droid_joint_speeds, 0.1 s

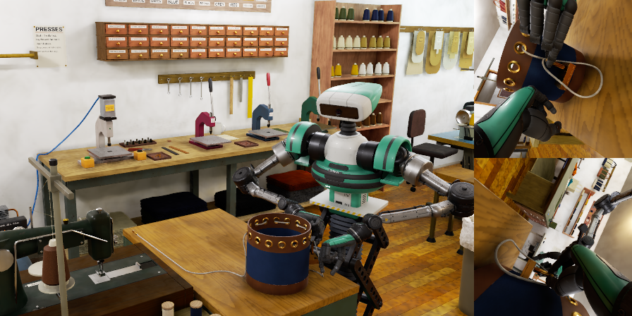R joints 48 40 -75 119 31 -15 -58, 431 100 975, 84 48 -27, -49 87 2, 0, tips 15 37 124, 16 55 126, 6 45 63, -10 43 56, -22 41 51. L joints 48 73 -64 120 55 -29 -13, 490 198 922, 46 7 -88, -46 87 -18, 8, tips 15 -31 124, 15 -63 126, 7 -43 74, -10 -40 66, -22 -39 59. Torso joints 296. Base. Camera 1875 933 1708, -75 -61 -25, -64 77 2

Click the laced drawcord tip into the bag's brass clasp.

[-0.03, 0.00, -0.02, -0.04, -0.02, 0.05, -0.01, 1.00, 0.000, 0.000, 0.000, 0.000, 0.000, 0.000, 0.000, 0.000, 0.000, 0.000, 0.000, 0.000, 0.000, 0.000, 0.000, 0.00, 0.00, 0.00, 0.00, -0.01, -0.01, 0.01, 0.92, 0.000, 0.000, 0.000, 0.000, 0.000, 0.000, 0.000, 0.000, 0.000, 0.000, 0.000, 0.000, 0.000, 0.000, 0.000, 0.000, 0.000, 0.000, 0.00]
